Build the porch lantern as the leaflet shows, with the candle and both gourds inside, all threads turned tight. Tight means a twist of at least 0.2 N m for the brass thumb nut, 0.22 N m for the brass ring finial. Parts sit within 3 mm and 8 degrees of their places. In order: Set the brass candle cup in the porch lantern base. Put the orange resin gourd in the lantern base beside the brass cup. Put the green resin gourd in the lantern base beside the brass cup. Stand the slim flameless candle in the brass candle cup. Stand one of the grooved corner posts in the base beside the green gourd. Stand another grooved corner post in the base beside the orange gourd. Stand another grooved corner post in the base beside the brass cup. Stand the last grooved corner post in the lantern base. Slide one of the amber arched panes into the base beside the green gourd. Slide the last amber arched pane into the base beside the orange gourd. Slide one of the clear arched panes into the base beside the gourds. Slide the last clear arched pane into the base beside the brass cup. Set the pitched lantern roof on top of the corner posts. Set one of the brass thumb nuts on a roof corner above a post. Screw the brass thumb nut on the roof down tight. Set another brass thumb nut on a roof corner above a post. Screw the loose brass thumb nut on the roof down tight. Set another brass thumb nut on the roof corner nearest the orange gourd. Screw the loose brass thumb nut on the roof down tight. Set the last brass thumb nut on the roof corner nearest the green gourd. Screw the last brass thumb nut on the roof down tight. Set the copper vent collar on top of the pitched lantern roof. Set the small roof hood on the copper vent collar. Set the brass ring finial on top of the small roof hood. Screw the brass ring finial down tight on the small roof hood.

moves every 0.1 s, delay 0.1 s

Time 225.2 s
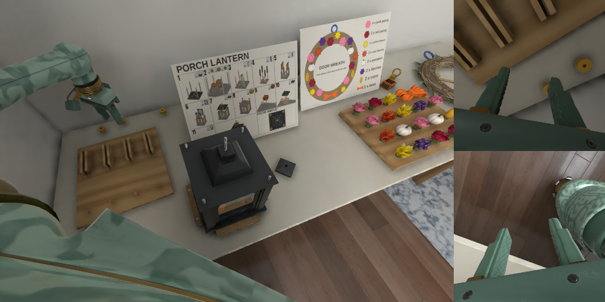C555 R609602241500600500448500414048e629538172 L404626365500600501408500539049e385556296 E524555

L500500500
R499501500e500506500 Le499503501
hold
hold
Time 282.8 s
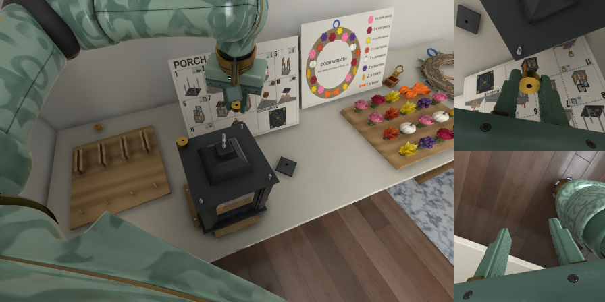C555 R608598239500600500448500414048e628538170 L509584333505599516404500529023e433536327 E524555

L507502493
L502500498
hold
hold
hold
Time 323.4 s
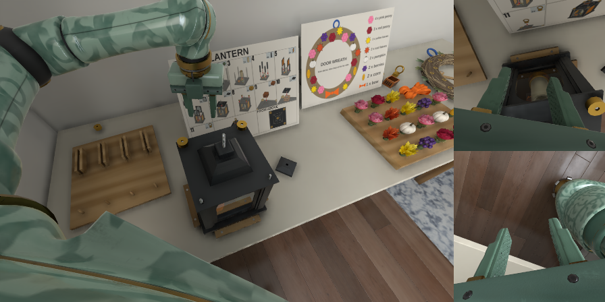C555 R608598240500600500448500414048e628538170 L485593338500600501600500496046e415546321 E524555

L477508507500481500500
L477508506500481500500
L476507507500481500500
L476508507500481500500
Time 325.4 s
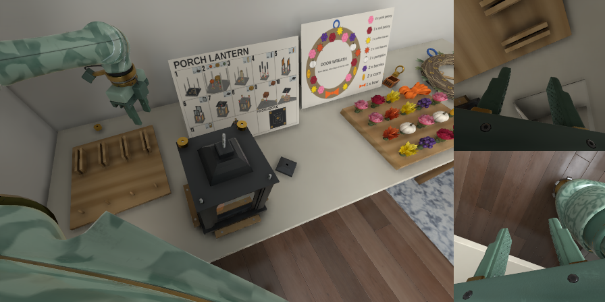C555 R608598240500600500448500414048e628538170 L438610353500600500525500597046e387545301 E524555

L477508507500481500500
L477509507500481500500
L477509507500481500500
L477508507501481501500
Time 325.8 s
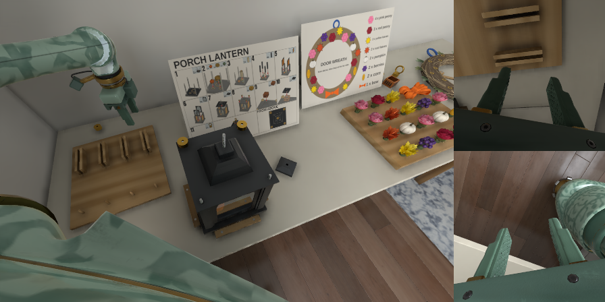C555 R608598240500600500448500414048e628538170 L428614355500600500496500600046e385545299 E524555

L477508506501481501500
L476508506500481500500
L476508507500481500500
L477508507500481500500
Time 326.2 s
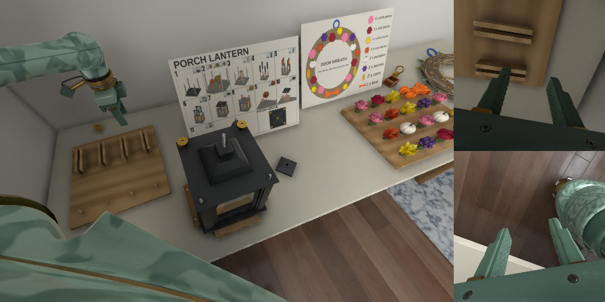C555 R608598240500600500448500414048e628538170 L417618359500600500465500594046e384545297 E524555

L477508507500481500500
L477508507500481500500
L477508507500481501500
L477508507501481501500
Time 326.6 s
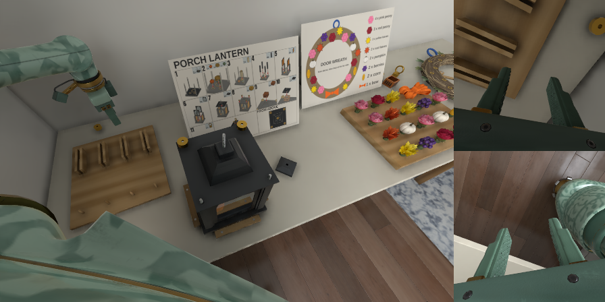C555 R608598240500600500448500414048e628538170 L407621362500600499441501581046e384545297 E524555

L477508507501481500500
L477508506500481500500
L477508507500481500500
L477508507500481501500
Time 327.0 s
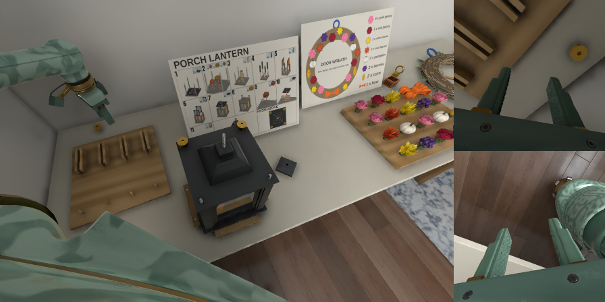C555 R608598240500600500448500414048e628538170 L398625365500600500421500561046e385547298 E524555

L476508507500481501500
L476508507501481500500
L477508507501482500500
L479508506500483501500
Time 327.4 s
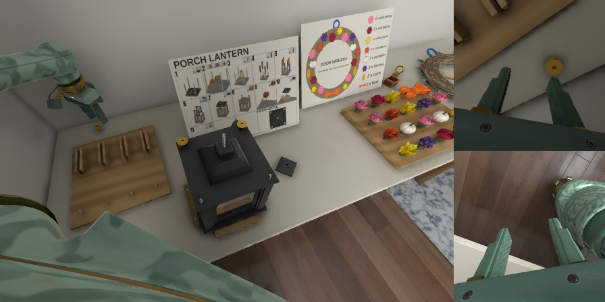C555 R608598240500600500448500414048e628538170 L388629368500600500407500537046e387549300 E524555

L482507505500485501500
L486505504500488500500
L490503502501492500500
hold
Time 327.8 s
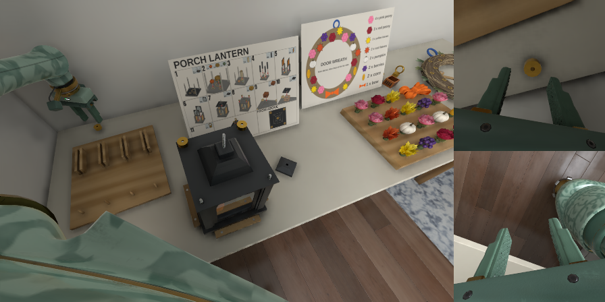C555 R608598239500600500448500414048e628538170 L381631370500600499402500517046e391552303 E524555

hold
hold
L500500500
L500505500
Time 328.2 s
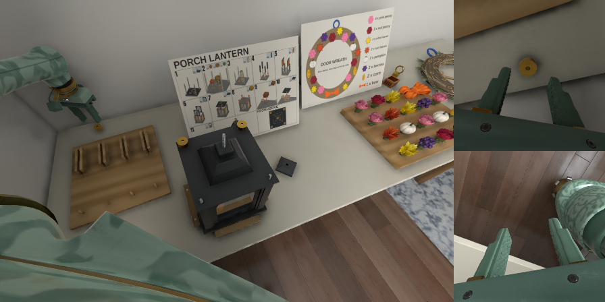C555 R608598240500600500448500414048e628538170 L379632370500600500401500513046e391553303 E524555

L501511500500501500500
L501518500500503500500
L501522499499503501500
L501521500500503501500
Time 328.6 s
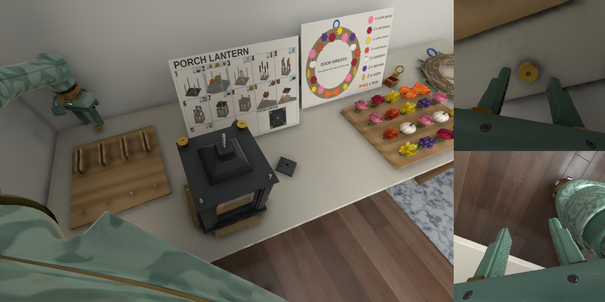C555 R608598240500600500448500414048e628538170 L379638370500600500401500515046e393555304 E524555

L501515500
L500507500
L500502499500500500500
hold
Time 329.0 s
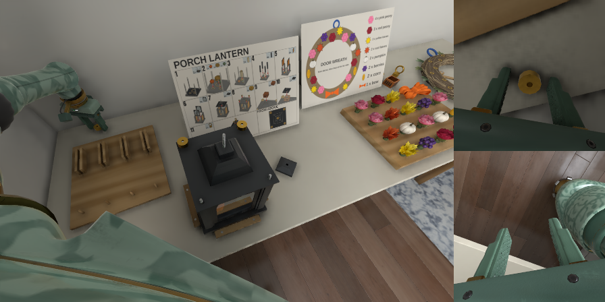C555 R608598240500600500448500414048e628538170 L380643371499600500401499517046e396559306 E524555

L500499500500500500466
L500500500
hold
hold
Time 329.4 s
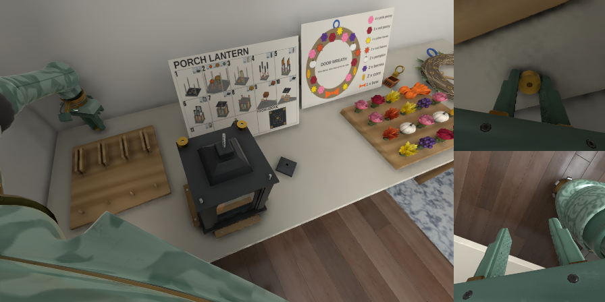C555 R608598240500600500448500414048e628538170 L380643371500600500401500517025e396559306 E524555

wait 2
L500493500e497492500
L503485500
L512478498500501500500
L524474496500502499500
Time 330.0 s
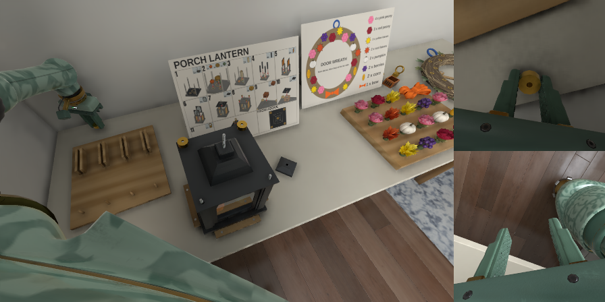C555 R608598240500600500448500414048e628538170 L380640371499600500401499517025e395557306 E524555

L536471494500503499500
L544470493499503499500
L547469493499503499500
L548469493499503499500
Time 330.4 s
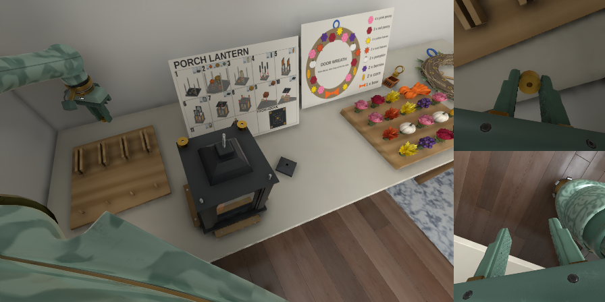C555 R608598240500600500448500414048e628538170 L396628368499600500402499521025e388549301 E524555

L547469493499503499500
L548468493499504500500
L548468493500504500500
L549469493500504499500
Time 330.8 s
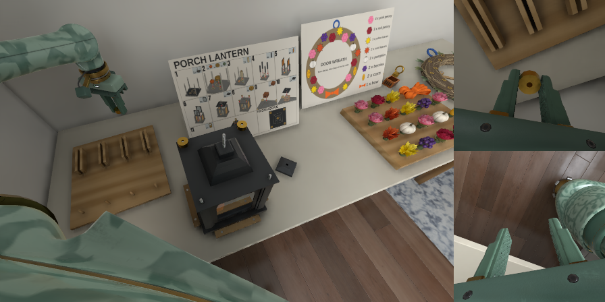C555 R608598240500600500448500414048e628538170 L413616365500600500403500525025e387545300 E524555

L548470492499503499500
L549468493499503499500
L548468493499503500500
L548469493499504500500e519491519
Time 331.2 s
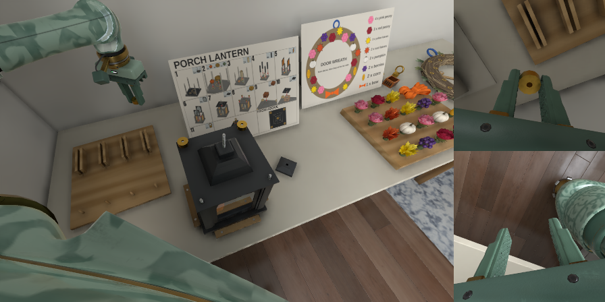C555 R608598240500600500448500414048e628538170 L433604362500600500405500530025e390544304 E524555

L548470492500504500500
L548470492500504500500
L549473492499503500500
L551477492499503499500
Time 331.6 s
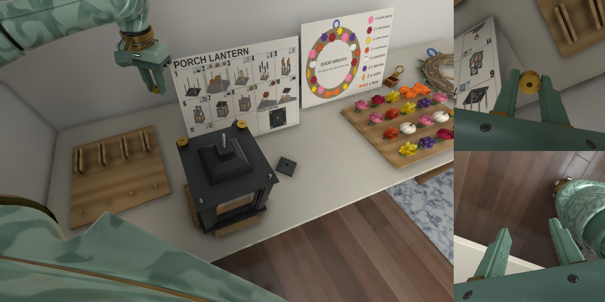C555 R608598240500600500448500414048e628538170 L453591359500600500406500535025e398540312 E524555

L554483492500504499500
L555489491500504500500
L555495491500504500500
L555499491500504499500
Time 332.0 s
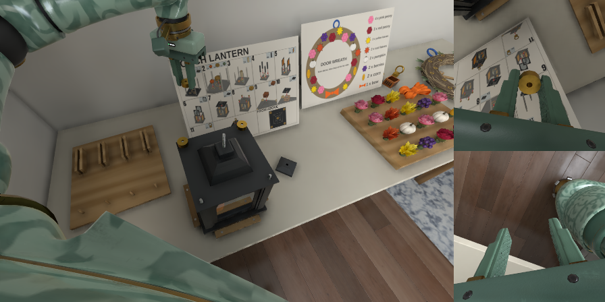C555 R608598240500600500448500414048e628538170 L478583355499600500409500540025e413536321 E524555

L551502491500504499500
L546502492500503499500
L534501495500502499500
L522501497
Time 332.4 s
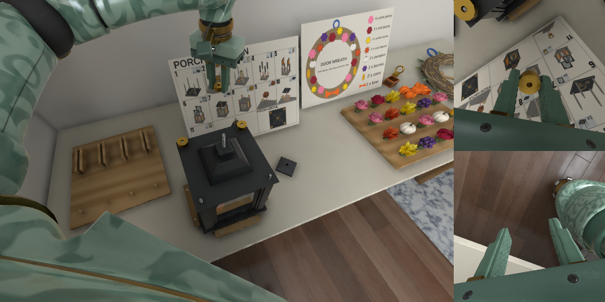C555 R608598239500600500448500414048e628538170 L498584352500600499411500545025e430536326 E524555

L510500498501501499500
hold
hold
hold
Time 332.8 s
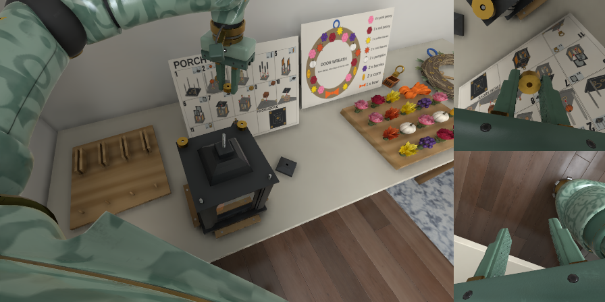C555 R608598240500600500448500414048e628538170 L502584351501600500411500546025e435536327 E524555

hold
B502496506
B505489516
B509482528
B513475540
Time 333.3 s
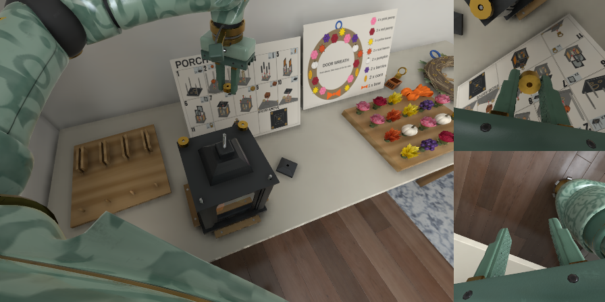C555 R609597240500600500448500414048e629538170 L503584351501600500411501546025e435536327 E524555

B517468551
B520462560
B523458567
B525454574
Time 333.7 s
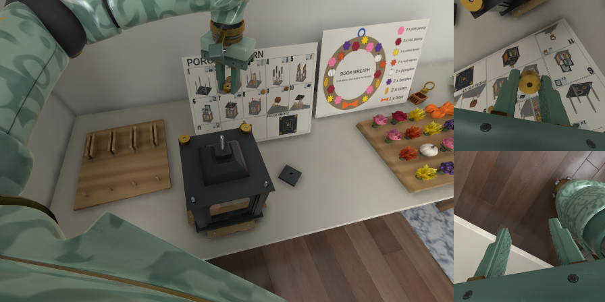C555 R608598240500600500448500414048e629538170 L502584351501600500411501546025e435536327 E524555

B527451578
B528450580
L500500500 B528450581
B527450580
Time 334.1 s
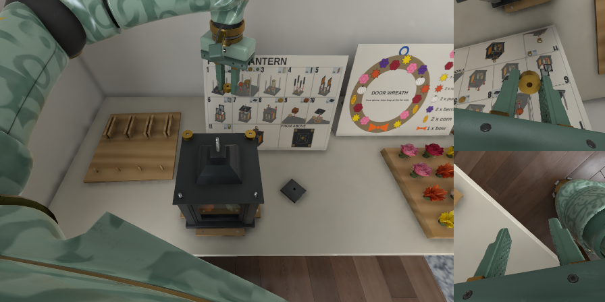C555 R608598240500600500448500414048e628538170 L502584352501600500411501546025e434536327 E524555

B526452576
B525455571
B522459564
B518465556
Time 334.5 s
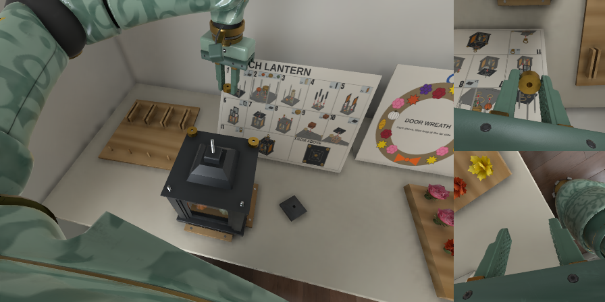C555 R608598240500600500448500414048e628538170 L502584352501600500411500546025e434536327 E524555

B515470547
B512477535
B508485523
B503493511
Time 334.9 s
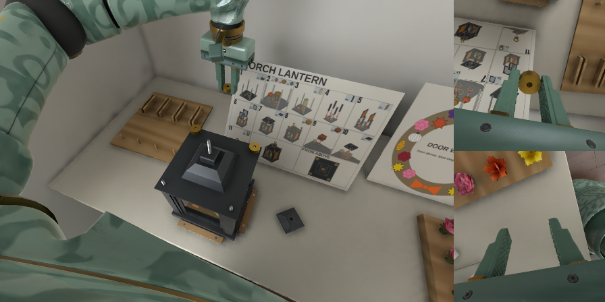C555 R608598240500600500448500414048e628538170 L502584351501600500411501546025e434536327 E524555

B500496507
L498499499500500500500 B497493511
B495486521
B493479530
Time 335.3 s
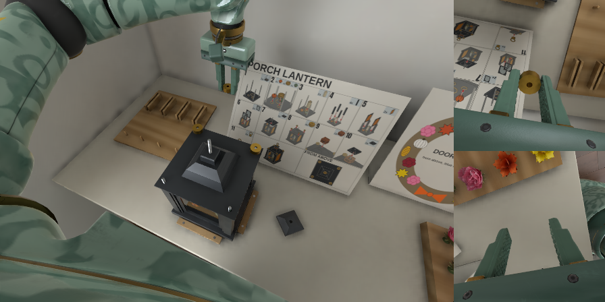C555 R608598239500600500448500414048e629538170 L502584351501600500411501546025e435536326 E524555

B492474540
B490468548
B489463555
B488459562
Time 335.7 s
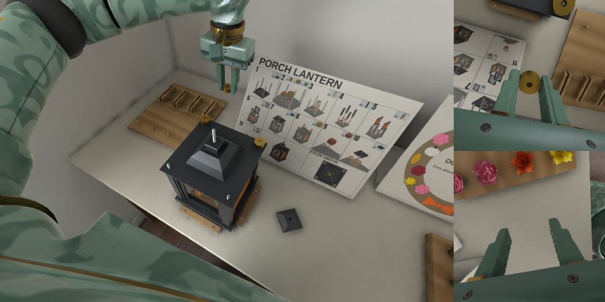C555 R608598240500600500448500414048e630538171 L502584352500600500411500546025e434536325 E524555

B487456567
B487453571
B486451573
B486451574
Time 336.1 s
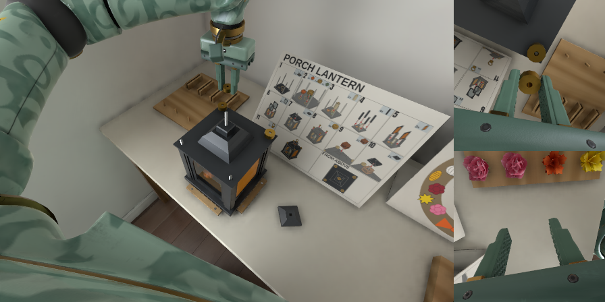C555 R608598239500600500448500414048e631538172 L502584351500600500411501546025e433536324 E524555

B486451573
B487452572
B487455567
B488457564
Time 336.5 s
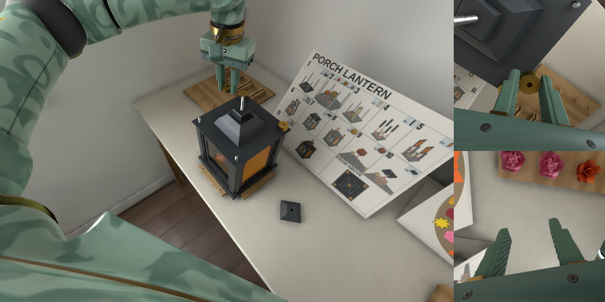C555 R608598240500600500448500414048e631538172 L502584352501600500411500546025e433536324 E524555

B489461558
B490467550
B491472542
B493478533
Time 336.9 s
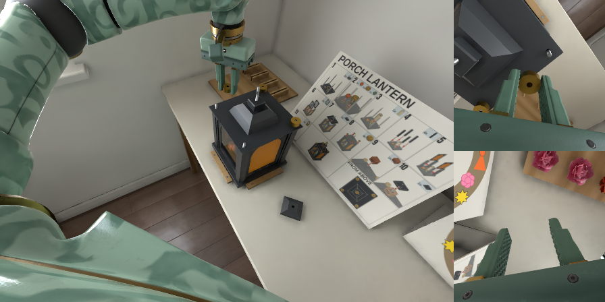C555 R608598240500600500448500414048e628538170 L502584352500600500411500546025e434536327 E524555

B495484524
B497491514
hold
hold
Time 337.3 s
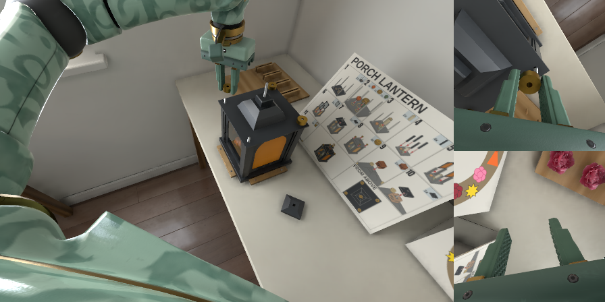C555 R608598240500600500448500414048e628538170 L502584352500600500411500546025e434536327 E524555

hold
hold
E499500
E486499
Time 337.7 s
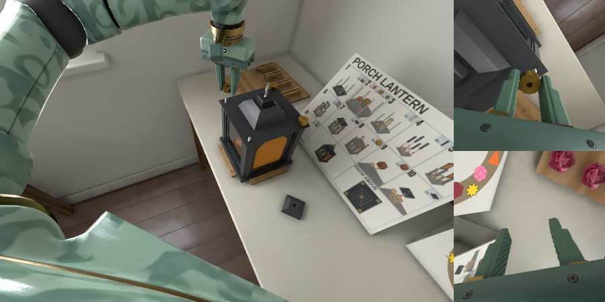C555 R608598240500600500448500414048e628538170 L502584352500600500411500546025e435536327 E524555

E459496
E424493
E393489
E375488
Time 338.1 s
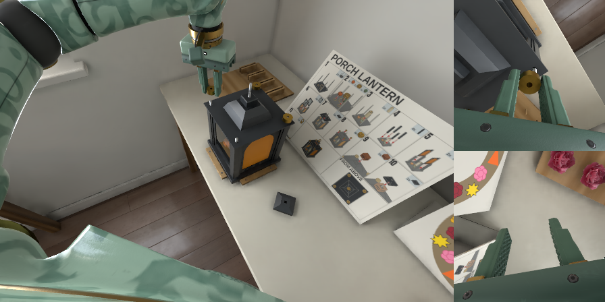C555 R606598253500600500460500408048e635538187 L486584350500600500406500534025e422536317 E516555

E376488
E395490
E429493
hold
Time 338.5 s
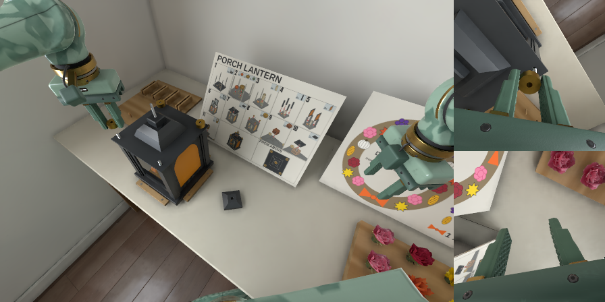C552 R580599300500600500510500400048e637539256 L428586326500600500401500484025e388537267 E487552

hold
hold
hold
hold
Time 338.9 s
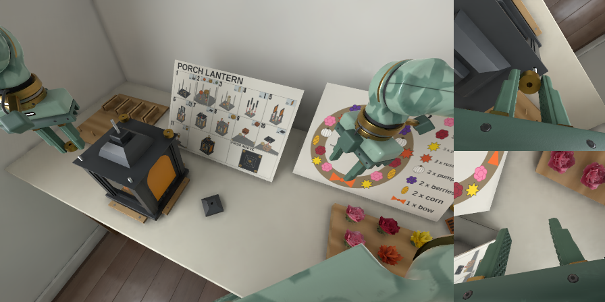C551 R569600309500600500523500403048e632539273 L415586316500600500404500471025e383538251 E480551

hold
L497500501
L494501502500499500500
L493502502
L494502502500499500500
